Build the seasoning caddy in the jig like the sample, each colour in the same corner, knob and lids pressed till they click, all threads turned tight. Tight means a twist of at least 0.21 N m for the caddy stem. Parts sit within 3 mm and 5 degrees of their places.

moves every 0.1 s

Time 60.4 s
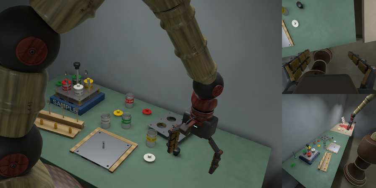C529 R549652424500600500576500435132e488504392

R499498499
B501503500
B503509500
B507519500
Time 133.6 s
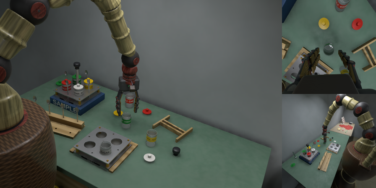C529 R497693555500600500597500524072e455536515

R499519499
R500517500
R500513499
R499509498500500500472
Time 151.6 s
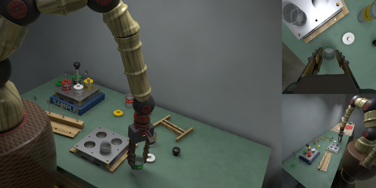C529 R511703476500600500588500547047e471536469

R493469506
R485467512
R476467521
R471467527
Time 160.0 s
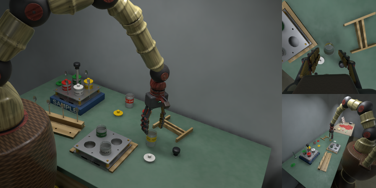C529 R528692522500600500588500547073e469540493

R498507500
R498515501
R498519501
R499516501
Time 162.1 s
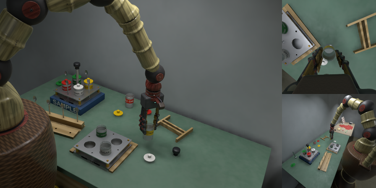C529 R521691520500600501590499544047e466537492

R461482487499506500500
R456487486499507501500
R454490485500507501500
R455492485500507501500
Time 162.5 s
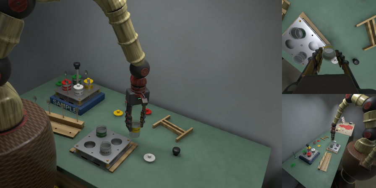C529 R504686516500600500593499535047e456527490

R459497486500508501500
R464503489500507501500
R473507491500506501500
R481507493500505500500
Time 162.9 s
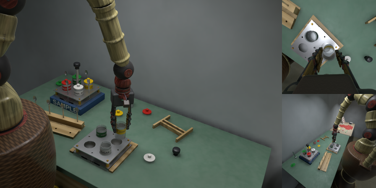C529 R490687512500600500597500526047e451523489

R489506496
R493505497500502501500
hold
R499499499
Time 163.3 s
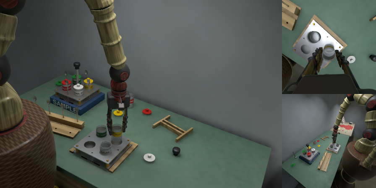C529 R487689511500600500597500522047e451524489

hold
hold
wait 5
R499502499
R500506500
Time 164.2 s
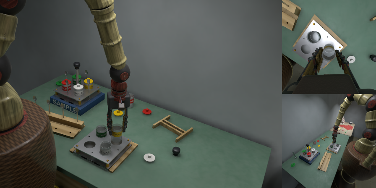C529 R487690511500600500597500523047e451524489

R500508500
R500507500500500499500
R499509499
R498511499
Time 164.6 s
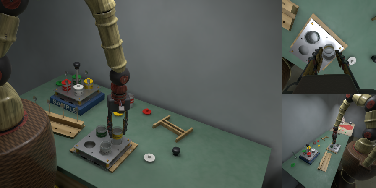C529 R487694511500600500597500523047e453527491

R498513499
R499512499
R499509499
R499506499
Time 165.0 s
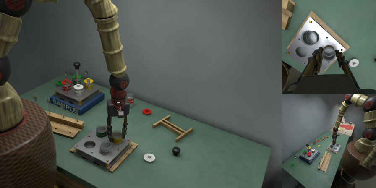C529 R487699511500600500597500523047e455532492

hold
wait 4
R500499499
R500500499
hold
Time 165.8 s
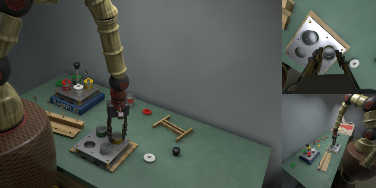C529 R487700511500600500597500522047e456532493

hold
R500500499500500500512
hold
hold
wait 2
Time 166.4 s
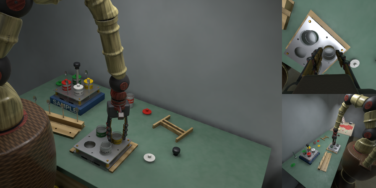C529 R487700511500600500597500522056e456533493

hold
R499492500
R499483500
R500476505500500500513
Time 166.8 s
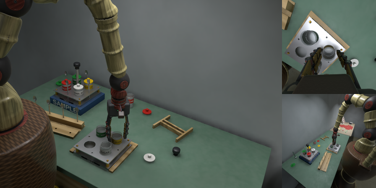C529 R487698511500600500597500522059e455530492

R500474513
R501477525
R502480535
R503486544
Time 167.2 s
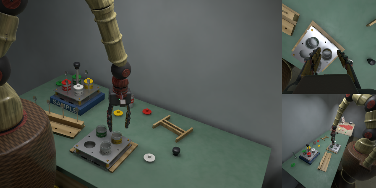C529 R488689520500600500597500523066e450525494

R504491550
R504495554
R504496554
R504496554
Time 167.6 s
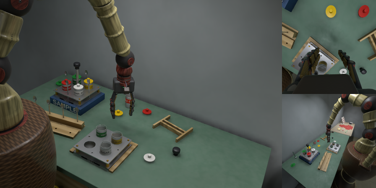C529 R491686542500600499597500522072e448529505

R504496554
R504496554
R504496554
R504497553
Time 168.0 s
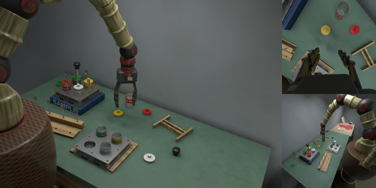C529 R495685564500600499597500522072e448536516

R504497553
R504496553
R505496554
R505500550
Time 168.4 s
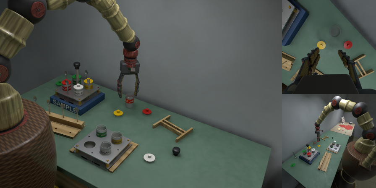C529 R497685584500600499597500522072e448545526

R504507543
R503512533
R502513523
R501511514
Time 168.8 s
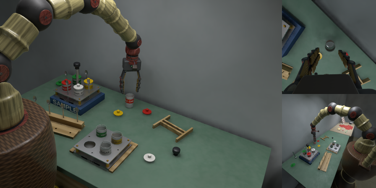C529 R500689602500600499597501522072e449557534

R501508506
R500505501
R500502499
hold
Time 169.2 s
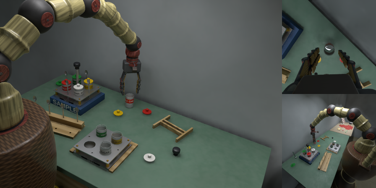C529 R500692604500600500597500522072e449561535

hold
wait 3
R501497497
hold
hold
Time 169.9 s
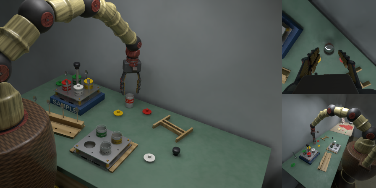C529 R501692604500600500597500522072e449560535

hold
hold
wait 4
R500506499
R500514499
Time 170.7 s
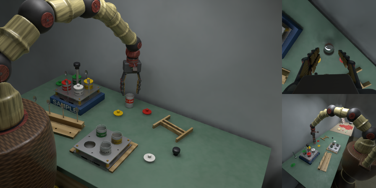C529 R501694604500600500597500522072e449561535

R500519498
R500517499
R500512499
R499509498500500500472
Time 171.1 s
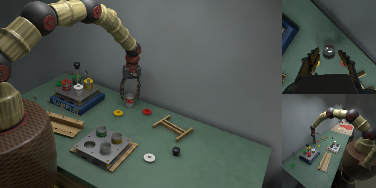C529 R501701604500600500597500522072e450567537

R499505498
R499503498
hold
hold
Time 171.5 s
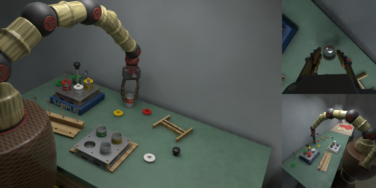C529 R500703604500600500597500522055e450568537

hold
hold
hold
hold
R500492499
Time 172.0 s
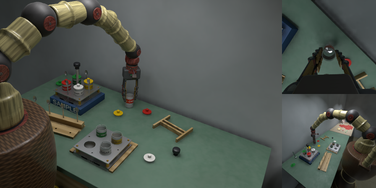C529 R500703604500600500597500522047e450568537

R500485499
R500475499
R500470497
R497468490
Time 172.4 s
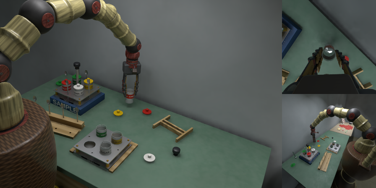C529 R500695604500600500597500522047e449562536

R494471481
R490476470
R487480462
R484484455
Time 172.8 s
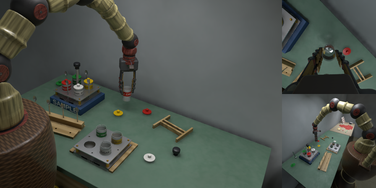C529 R495685592500600500597500522047e446548529

R483486451
R482489449
R482489448
R483489448
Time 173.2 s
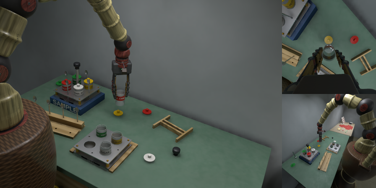C529 R486680572500600500597499522047e442534519

R483488449
R482488449
R482488449
R482489448
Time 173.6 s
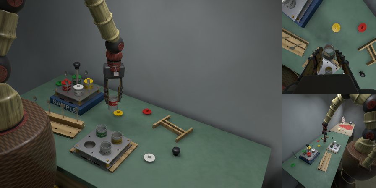C529 R478676552500600501597500522047e437522508

R482490448
R482492448
R482493449
R482495448
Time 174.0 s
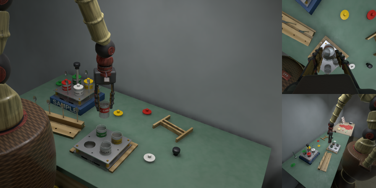C529 R469673531500600501597500522047e432514496

R482497448
R482502449
R483508452
R486518459
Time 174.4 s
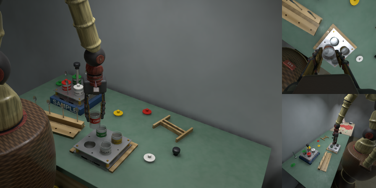C529 R461676512500600500597500522047e430510487

R489525467
R492528477
R495524486
R497518492
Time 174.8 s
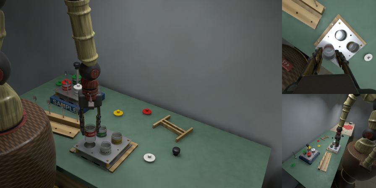C529 R458687504500600500597500522047e435516487

R498511496
R499505498
hold
hold
hold
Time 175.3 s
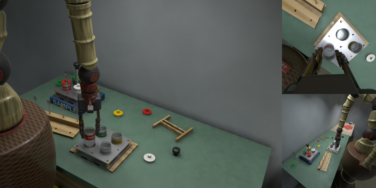C529 R457689503500600500597500522047e438519489

hold
hold
R499499500
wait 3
R500498499
hold
hold
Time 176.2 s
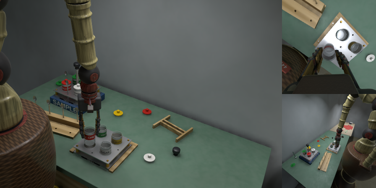C529 R457689503500600500597500522047e437519489

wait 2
R500502499
R500505499
R499507499
R499507499
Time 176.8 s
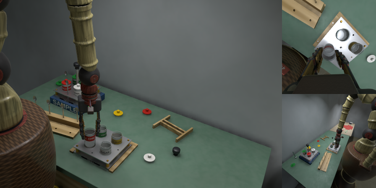C529 R458691504500600500597500522047e439520490

R499510499
R500512499
R500512499
R500511499
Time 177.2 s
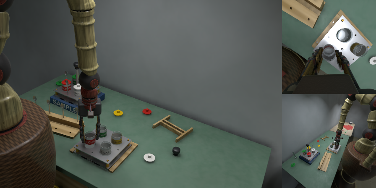C529 R458696504500600500597500522047e442525492

R499509499
R499507499
hold
R500500499
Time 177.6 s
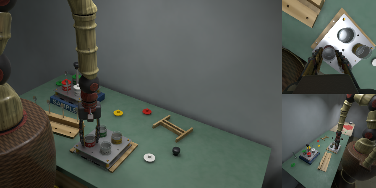C529 R457700504500600500597500522047e443528493

hold
hold
R500499499500500500512
hold
hold
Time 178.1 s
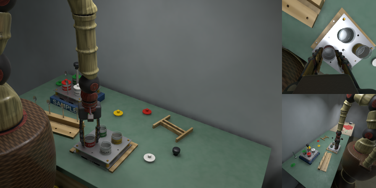C529 R457700504500600500597500522047e444528493

hold
hold
hold
hold
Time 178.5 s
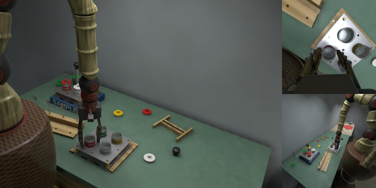C529 R457700503500600500597500522059e444528493

hold
R499494499
R499484499
R505476499501500499486
R514474499
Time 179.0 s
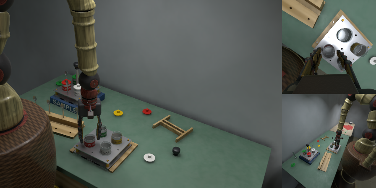C529 R458696504500600500597500522059e441523491

R524478497500500500500
R536481498
R544487497
R550493496
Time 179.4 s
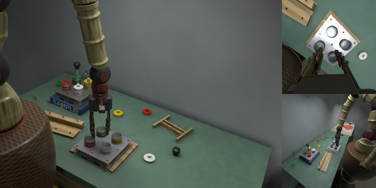C529 R471687502500600500597500523045e443519485

R552497495
R553499496
R553501496
R552504496
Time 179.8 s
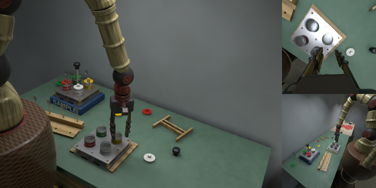C529 R490687500500600500597500523045e453523481

R551507496
R551510497
R547515497
R540521497
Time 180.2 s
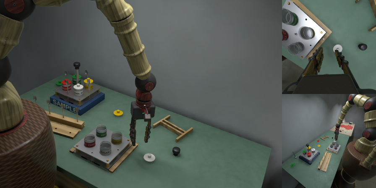C529 R514692497499600500597501522045e464532479

R530524498
R521522499
R512517499
R505511499
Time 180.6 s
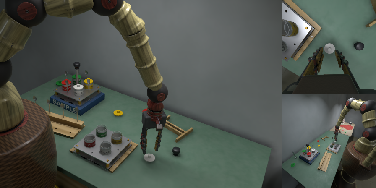C529 R524702496499600500597501522045e473543479

R501506500
R499502500
hold
hold
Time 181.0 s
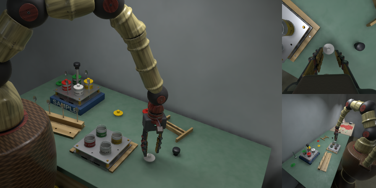C529 R525704496500600500597500523045e474544480

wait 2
R498498500
R497498500
hold
R498498500
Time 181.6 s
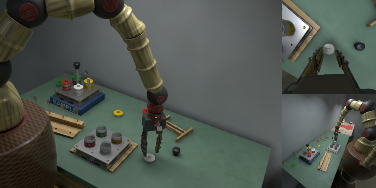C529 R525704496500600500597500523045e473544480

hold
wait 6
R498504500
R498509500
R498512501
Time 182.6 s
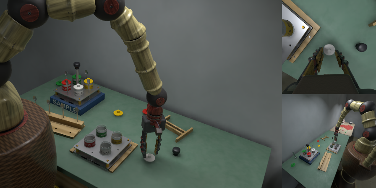C529 R525706496500600500597500522045e474546480

R499511501
R498509501
R498506500500500500460
R498503500500500500460
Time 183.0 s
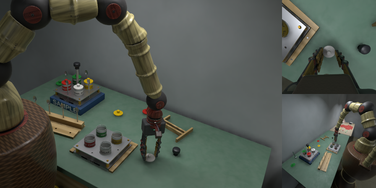C529 R525710497500600500597500523045e476549481

R498502500500500500460
R499500500
R499499500
R499499500500500500460
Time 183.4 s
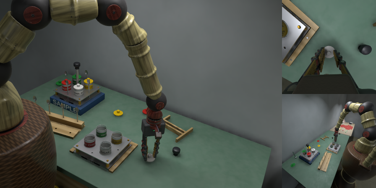C529 R525711497500600500597500522030e476550481

hold
hold
hold
hold
